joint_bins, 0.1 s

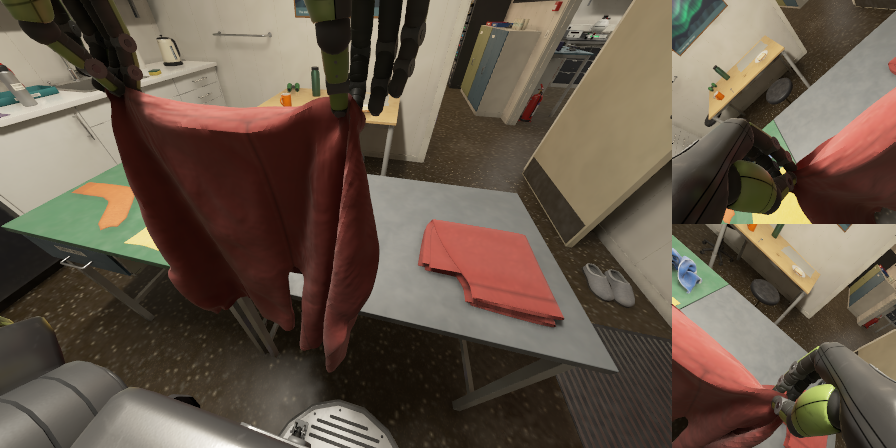R joints 148 7 -79 89 -71 99 -99, 302 72 1276, 4 0 -100, 99 11 4, 0, tips 18 47 121, 21 60 127, 5 53 124, -13 50 122, -27 52 109. L joints 142 68 -72 105 106 -115 39, 305 325 1274, 4 -1 -100, -100 9 -4, 0, tips 18 -47 121, 23 -59 126, 3 -52 123, -12 -50 122, -28 -52 109. Torso joints 359. Base. Head 15 44. Camera 100 24 1332, 70 19 -69, 26 -97 0

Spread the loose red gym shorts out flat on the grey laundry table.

124 129 127 135 129 125 134 0 128 128 128 128 128 128 128 128 128 128 128 128 128 128 128 125 133 125 136 130 131 130 0 128 128 128 128 128 128 128 128 128 128 128 128 128 128 128 128 128 128 128 128 128
